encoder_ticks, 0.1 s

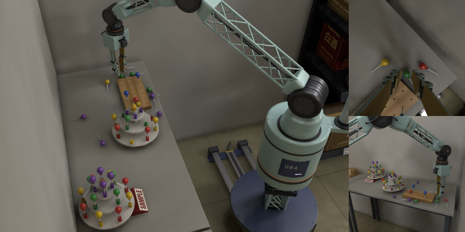R joints 113 56 65 0 58 7, -351 -912 58, 0 0 -100, -87 49 0, 34. Torso joints 50. Base. Camera 1372 -430 1397, -72 -7 -69, -11 99 0
3330,2686,2793,2048,2714,2127,34,50,0,0,2048

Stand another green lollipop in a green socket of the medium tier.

3330,2688,2795,2047,2709,2128,34,50,0,0,2048
